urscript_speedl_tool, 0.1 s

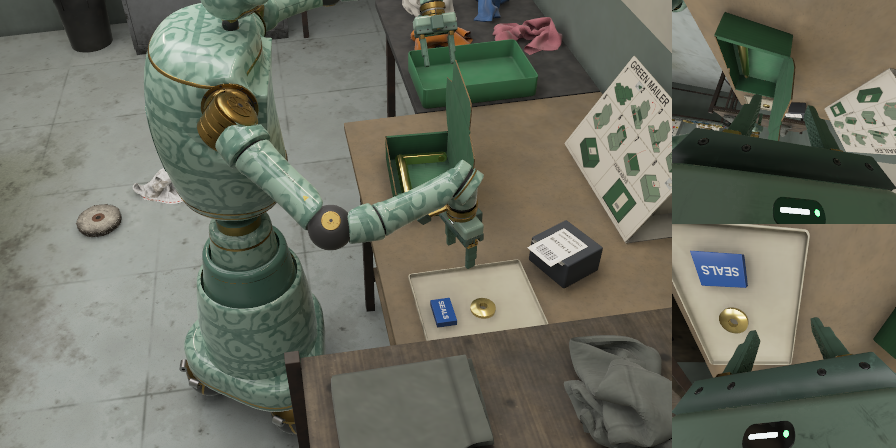R 210 1181 1226, 4 100 6, -40 -3 91, 72. L 221 1031 1819, 9 76 -64, 99 -2 12, 60. Base. Camera 1282, -4 66 75, 100 6 0

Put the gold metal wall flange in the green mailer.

speedl(in_tool([-0.036, -0.257, 0.023, 0.14, -0.12, 0.90]), a=5) # right
rq_move(88) # right
speedl(in_tool([0.000, 0.000, 0.000, 0.00, 0.00, 0.00]), a=5) # left
rq_move(115) # left
set_base([0.000, 0.000, 0.00])
